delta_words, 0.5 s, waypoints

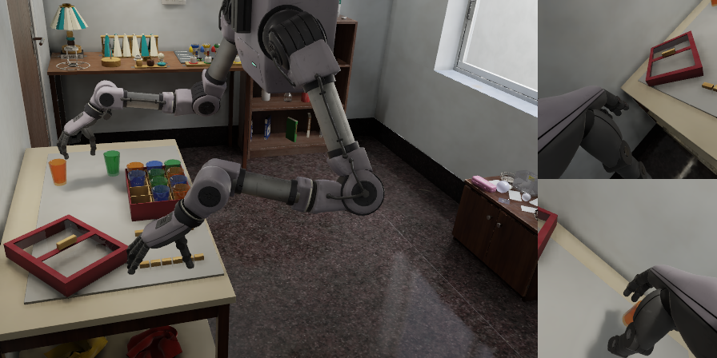R -590 714 1534, 0 100 -1, -92 0 -39, 67, tips 15 6 124, 24 88 125, 5 88 125, -11 40 66, -27 38 59. L -192 669 895, 0 100 0, 100 0 2, 96, tips 15 12 123, 26 -105 124, 5 -106 125, -16 -106 122, -40 -102 103. Base. Camera 862, 3 45 89, 100 -6 0

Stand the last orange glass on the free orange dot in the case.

R left 95 down 20 away 39 tipaway 1 cw 12 open 1t499499500i500499500m500499500r500500500l500500500 L right 0 tipaway 0 B500500500
